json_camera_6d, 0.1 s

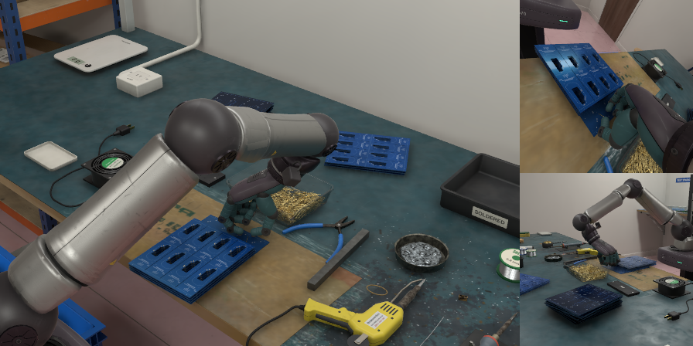R -24 117 1357, -4 91 41, -98 -10 14, 4, tips 18 33 106, 18 61 108, 6 43 74, -10 41 66, -22 39 60. Base. Camera 821, -1 -85 -53
{"arm": {"position": [-0.024, 0.117, 1.357], "rotation": [-0.174, 0.396, -0.902, -0.984, -0.104, 0.145], "gripper": 0.004, "thumb": [0.018, 0.033, 0.106], "index": [0.018, 0.061, 0.108], "middle": [0.006, 0.043, 0.074], "ring": [-0.010, 0.041, 0.066], "little": [-0.022, 0.039, 0.060]}, "base": [0.000, 0.000, 0.000]}

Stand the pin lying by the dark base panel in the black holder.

{"arm": {"position": [-0.023, 0.120, 1.359], "rotation": [-0.174, 0.396, -0.902, -0.984, -0.104, 0.145], "gripper": 0.000, "thumb": [0.018, 0.037, 0.104], "index": [0.019, 0.057, 0.106], "middle": [0.006, 0.043, 0.074], "ring": [-0.010, 0.041, 0.065], "little": [-0.021, 0.039, 0.059]}, "base": [0.000, 0.000, 0.000]}
